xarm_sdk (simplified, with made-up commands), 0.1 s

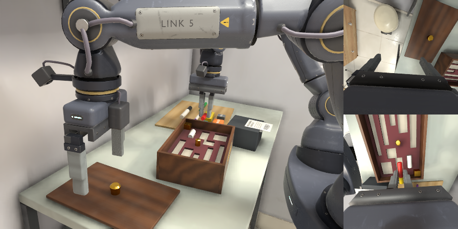R 450 -69 133, 0 4 -100, 100 -6 0, 13. L 562 378 177, 0 0 -100, 0 -100 0, 110. Base. Camera 361 717 416, 23 -91 -35, -96 -26 5
right.set_servo_cartesian([449.9, -69.0, 132.7, -179.8, -2.6, 86.4])
right.set_gripper_position(103)
left.set_servo_cartesian([562.2, 378.3, 176.8, 180.0, 0.1, 0.0])
left.set_gripper_position(850)
base.move(0.0, 0.0, 0.0)

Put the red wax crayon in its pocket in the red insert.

right.set_servo_cartesian([449.0, -14.0, 132.0, -180.0, -3.0, 86.6])
right.set_gripper_position(80)
left.set_servo_cartesian([562.1, 378.2, 176.8, 180.0, 0.0, 0.0])
base.move(-0.2, 0.1, 0.0)
